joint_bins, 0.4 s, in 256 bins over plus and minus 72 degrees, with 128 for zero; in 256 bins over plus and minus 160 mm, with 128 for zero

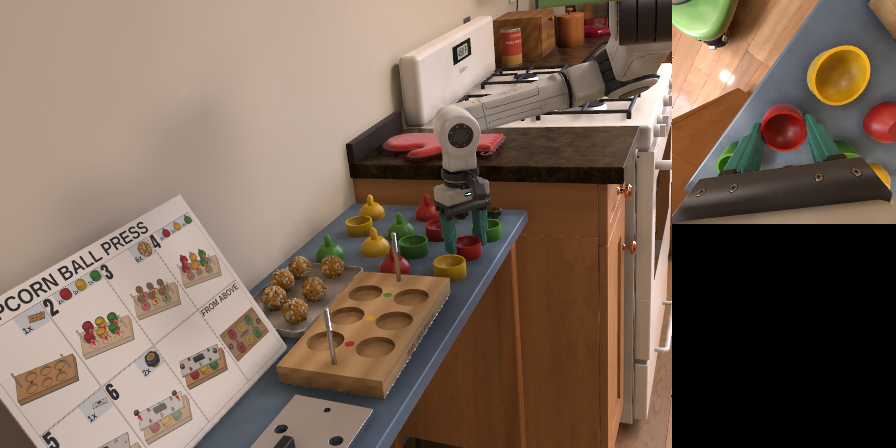R joints 91 67 -107 107 -118 82 -111, 648 -190 29, 0 0 -100, 74 67 0, 57. Torso joints 492. Base. Camera 388 1077 598, 36 -86 -36, -93 -33 -14

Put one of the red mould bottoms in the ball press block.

124 136 141 140 140 141 138 127 129 128 128 128
